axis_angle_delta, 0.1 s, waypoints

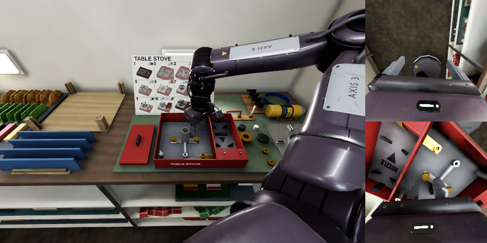R 424 -345 97, 0 0 -100, -5 100 0, 33. L 354 448 162, 0 0 -100, 71 -71 0, 110. Base. Head -36 43. Camera 121 -48 538, 59 -43 -68, -59 -81 0

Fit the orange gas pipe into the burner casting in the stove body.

right position: 0.2 -3.7 4.7; rotation: 0.00 -0.01 1.00 7.2; gripper: 2.8
left position: 0.0 0.0 0.0
base: 0.1 0.0 0.0
head: 0.1 0.5
